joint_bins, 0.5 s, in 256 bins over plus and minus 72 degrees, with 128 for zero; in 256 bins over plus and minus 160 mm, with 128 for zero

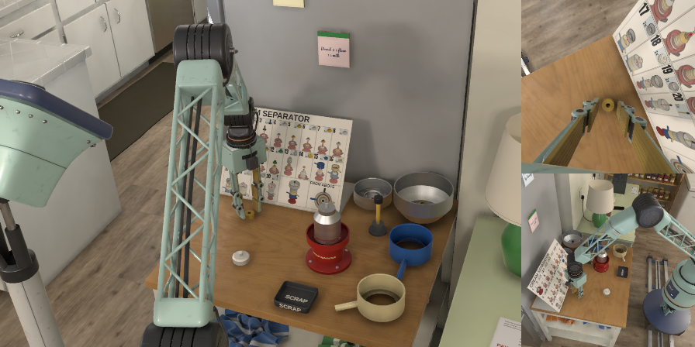R joints 9 49 90 0 41 -39, 882 -130 778, 0 0 -100, 49 -87 -1, 45. Torso joints 24. Base. Camera -825 -172 1992, 84 0 -54, -6 -100 -8

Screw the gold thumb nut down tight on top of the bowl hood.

128 129 129 127 126 129 38 128 128 128 128
